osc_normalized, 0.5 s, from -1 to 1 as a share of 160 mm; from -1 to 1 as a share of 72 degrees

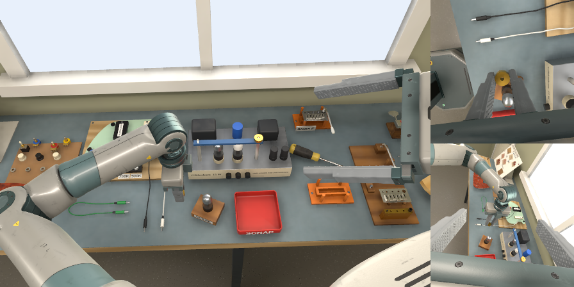R 382 13 545, 33 81 -49, 94 -22 27, 128. L 515 283 126, 0 0 -100, 100 3 0, 26. Base. Camera 39 163 957, 61 2 -79, 0 -100 -3

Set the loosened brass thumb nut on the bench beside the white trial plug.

[0.000, 0.002, 0.000, 0.000, 0.000, 0.000, -1.00, -0.194, 0.042, -0.374, -0.001, -0.001, -0.036, 1.00, 0.000, 0.000, 0.000]
